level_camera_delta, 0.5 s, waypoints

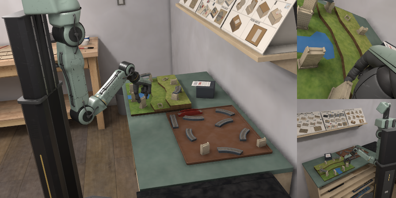R -88 804 1768, 2 100 -1, 63 0 77, 25, tips 20 26 149, 20 86 150, 8 54 76, -14 52 68. Base. Camera 876, -3 42 91, 100 6 0

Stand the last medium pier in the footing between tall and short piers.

R529461460500504500506t500496500i500505500m499499512r500497510 B500500500
